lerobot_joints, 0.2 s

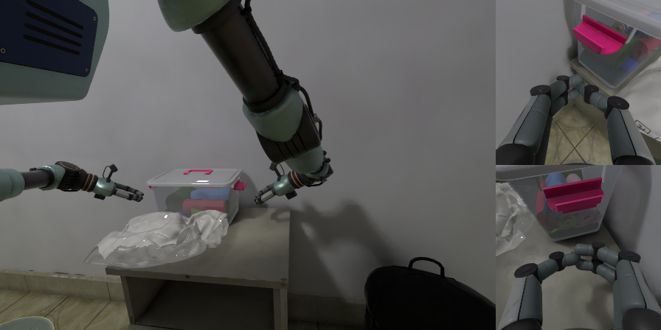R joints 30 27 34 85 -78 -17, 580 -331 77, 36 77 -53, 90 -43 0, 0, tips 0 -6 129, 12 3 130, -12 3 130. L joints 24 3 56 61 -57 10, 649 106 86, 49 -69 -53, -82 -57 0, 0, tips 0 5 145, 12 -3 146, -12 -5 146. Torso joints 546. Base. Camera -198 -315 388, 97 1 -23, 0 -100 -6
{"right_j1.pos": 29.7, "right_j2.pos": 27.1, "right_j3.pos": 34.3, "right_j4.pos": 85.2, "right_j5.pos": -77.6, "right_j6.pos": -17.2, "right_grip.pos": 0, "right_thumb_x.pos": 0.0, "right_thumb_y.pos": -5.8, "right_thumb_z.pos": 128.5, "right_index_x.pos": 11.5, "right_index_y.pos": 2.9, "right_index_z.pos": 130.4, "right_middle_x.pos": -11.5, "right_middle_y.pos": 3.1, "right_middle_z.pos": 130.0, "left_j1.pos": 24.1, "left_j2.pos": 3.4, "left_j3.pos": 56.1, "left_j4.pos": 61.2, "left_j5.pos": -56.9, "left_j6.pos": 9.6, "left_grip.pos": 0, "left_thumb_x.pos": 0.0, "left_thumb_y.pos": 5.0, "left_thumb_z.pos": 144.7, "left_index_x.pos": 11.5, "left_index_y.pos": -3.3, "left_index_z.pos": 146.3, "left_middle_x.pos": -11.5, "left_middle_y.pos": -4.7, "left_middle_z.pos": 145.9, "t1.pos": 545.9, "forward.pos": 0.0, "left.pos": 0.0, "turn_left.pos": 0.0}

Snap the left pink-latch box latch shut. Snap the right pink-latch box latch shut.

{"right_j1.pos": 30.2, "right_j2.pos": 25.8, "right_j3.pos": 34.7, "right_j4.pos": 84.2, "right_j5.pos": -76.6, "right_j6.pos": -16.7, "right_grip.pos": 0, "right_thumb_x.pos": 0.0, "right_thumb_y.pos": -5.1, "right_thumb_z.pos": 128.3, "right_index_x.pos": 11.5, "right_index_y.pos": 2.2, "right_index_z.pos": 130.1, "right_middle_x.pos": -11.5, "right_middle_y.pos": 2.4, "right_middle_z.pos": 129.7, "left_j1.pos": 26.2, "left_j2.pos": 2.1, "left_j3.pos": 53.0, "left_j4.pos": 60.5, "left_j5.pos": -56.3, "left_j6.pos": 8.7, "left_grip.pos": 0, "left_thumb_x.pos": 0.0, "left_thumb_y.pos": 3.2, "left_thumb_z.pos": 144.6, "left_index_x.pos": 11.5, "left_index_y.pos": -1.9, "left_index_z.pos": 146.1, "left_middle_x.pos": -11.5, "left_middle_y.pos": -4.3, "left_middle_z.pos": 145.3, "t1.pos": 545.9, "forward.pos": -0.1, "left.pos": 0.0, "turn_left.pos": 0.0}
